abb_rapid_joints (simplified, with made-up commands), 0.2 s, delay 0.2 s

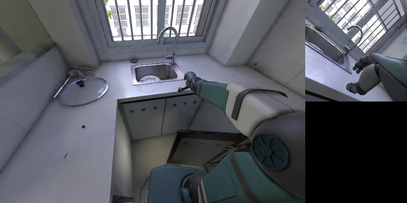R joints 0 -3 125 -10 0, 603 12 871, 52 0 -85, 85 0 52, 42, tips 15 18 124, 24 76 125, 6 76 125. Torso joints 319. Base. Head 6 46. Camera 21 181 1272, 69 7 -72, 10 -100 0
MoveAbsJ [0.3,-3.5,125.1,-10.1,-0.2], v10, fine, tool0;
g_MoveTo 42.3;
Set_thumb [14.9,18.2,124.1];
Set_index [23.6,75.6,125.1];
Set_middle [6.4,75.5,125.0];
Set_torso [319.3];
Set_base [0.0,0.0,0.0];
Set_head [5.7,45.8];

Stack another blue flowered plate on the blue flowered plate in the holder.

MoveAbsJ [-7.3,9.5,104.2,6.8,-0.1], v500, fine, tool0;
g_MoveTo 46.0;
Set_thumb [15.0,15.9,124.0];
Set_index [23.6,77.2,125.1];
Set_middle [6.3,76.9,124.9];
Set_base [-0.1,0.0,0.0];
Set_head [5.5,45.9];
